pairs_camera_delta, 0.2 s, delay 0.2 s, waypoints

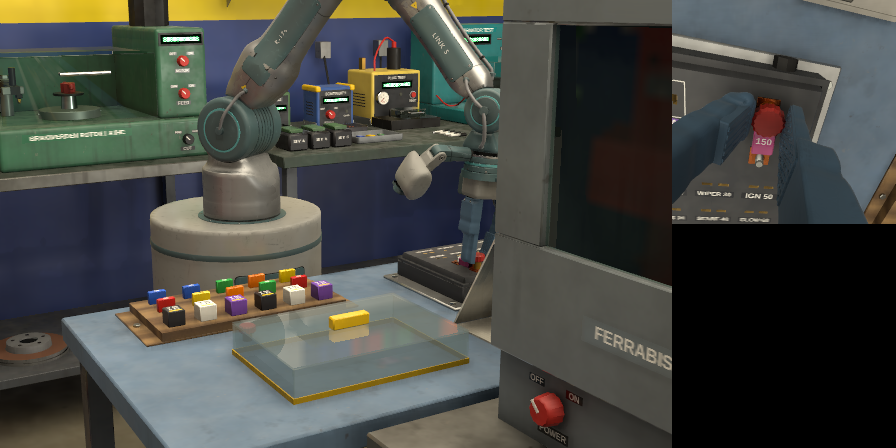R 232 53 1571, -10 98 19, -91 -1 -42, 24. Base. Camera 499, 0 -97 -24

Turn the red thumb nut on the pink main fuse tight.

position x=+0 y=-2 z=+10 rotation rx=+0.1 ry=+43.1 rz=+10.6 grip=-11 | base forward=+0 left=+0 turn_left=+0.0
